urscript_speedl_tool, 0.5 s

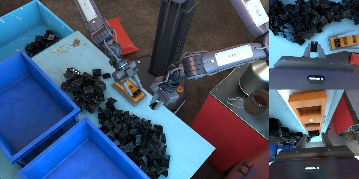R 61 988 619, 49 71 -50, 71 0 70, 52. L 143 939 517, -30 94 -16, -47 0 88, 22. Base. Camera 1043, 5 85 53, 100 -6 0

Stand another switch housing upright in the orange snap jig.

speedl(in_tool([0.031, -0.055, -0.134, -0.06, 0.44, -0.73]), a=5) # right
rq_move(135) # right
speedl(in_tool([0.000, 0.000, 0.000, 0.00, 0.00, 0.00]), a=5) # left
rq_move(254) # left
set_base([0.000, 0.000, 0.000])
